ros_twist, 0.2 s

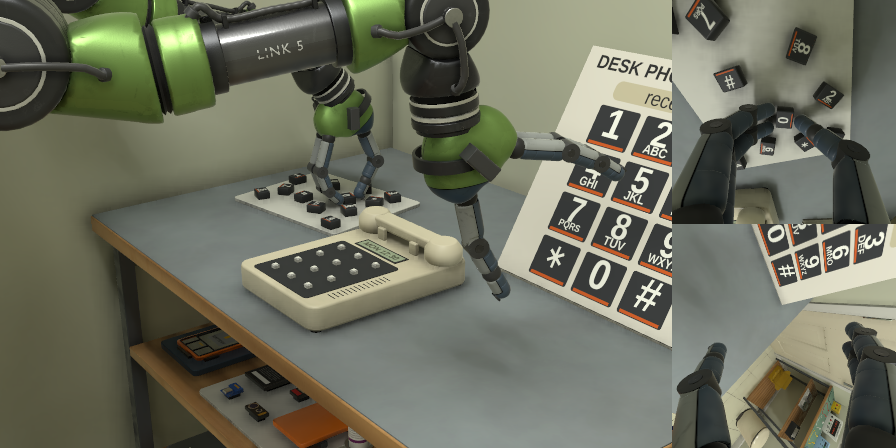R 534 -299 1012, 72 -12 -68, 67 -12 73, 126, tips 0 -75 146, 12 74 147, -12 74 147. L 578 270 865, 0 -4 -100, 100 0 0, 21, tips 0 20 146, 12 -18 147, -12 -18 147. Base. Camera 23 -1002 1339, 36 86 -35, 92 -40 -3

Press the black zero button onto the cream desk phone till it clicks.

right_twist: {linear: {x: 0.000, y: 0.000, z: 0.000}, angular: {x: 0.00, y: 0.00, z: 0.00}}
right_gripper: {position: 0.126}
right_thumb: {thumb_x: 0.000, thumb_y: 0.000, thumb_z: 0.000}
right_index: {index_x: 0.000, index_y: 0.000, index_z: 0.000}
right_middle: {middle_x: 0.000, middle_y: 0.000, middle_z: 0.000}
left_twist: {linear: {x: 0.000, y: 0.000, z: 0.000}, angular: {x: 0.00, y: 0.00, z: 0.00}}
left_gripper: {position: 0.002}
left_thumb: {thumb_x: 0.000, thumb_y: -0.015, thumb_z: -0.003}
left_index: {index_x: 0.000, index_y: 0.010, index_z: 0.000}
left_middle: {middle_x: 0.000, middle_y: 0.010, middle_z: 0.000}
cmd_vel: {linear: {x: 0.000, y: 0.000}, angular: {z: 0.00}}
